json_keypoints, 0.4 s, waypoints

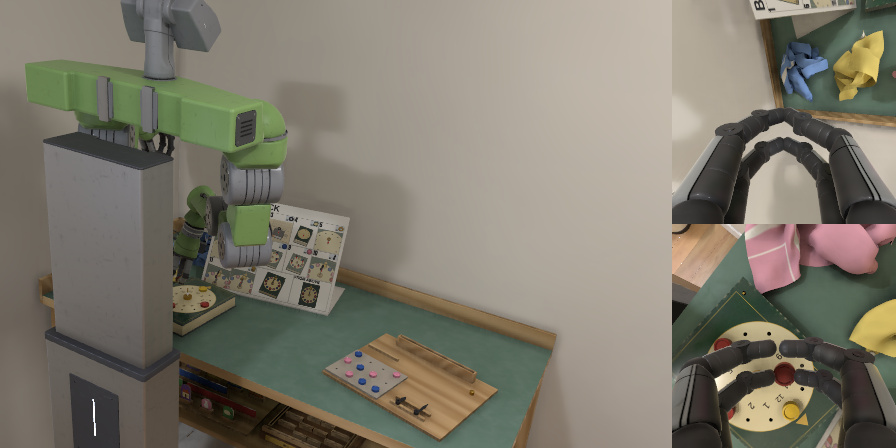R 357 239 886, -23 24 -94, 75 66 -1, 2, tips 18 -14 127, 18 4 125, -18 17 131, -18 -17 130. L 530 427 1189, 52 1 -85, -84 17 -51, 0, tips 19 4 146, 18 -5 145, -18 -5 146, -18 4 146. Base. Camera -1028 -926 1816, 84 40 -37, 46 -88 9
{"right": {"points": [384.8, 209.9, 999.1, 349.2, 231.9, 886.1, 365.5, 246.3, 885.8], "thumb": [18.0, -13.9, 126.9], "index": [18.4, 3.8, 124.8], "middle": [-18.4, 17.4, 130.6], "ring": [-18.4, -17.2, 130.4]}, "left": {"points": [467.4, 425.7, 1291.7, 521.6, 428.2, 1184.2, 538.4, 424.8, 1194.5], "thumb": [18.7, 4.3, 146.3], "index": [18.4, -4.7, 145.3], "middle": [-18.4, -4.7, 145.8], "ring": [-18.4, 4.4, 145.9]}, "base": [0.0, 0.0, 0.000]}

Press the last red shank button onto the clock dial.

{"right": {"points": [372.0, 234.0, 974.6, 336.3, 256.5, 861.6, 353.9, 272.0, 861.6], "thumb": [18.0, -14.9, 126.9], "index": [18.4, 4.7, 124.8], "middle": [-18.4, 3.4, 123.5], "ring": [-18.4, -3.3, 123.5]}, "left": {"points": [467.6, 425.5, 1291.6, 521.8, 427.9, 1184.1, 538.6, 424.5, 1194.4], "thumb": [18.6, -25.6, 126.3], "index": [18.4, 34.5, 116.2], "middle": [-18.4, 34.3, 115.8], "ring": [-18.4, -34.6, 115.9]}, "base": [0.1, 0.1, 0.000]}
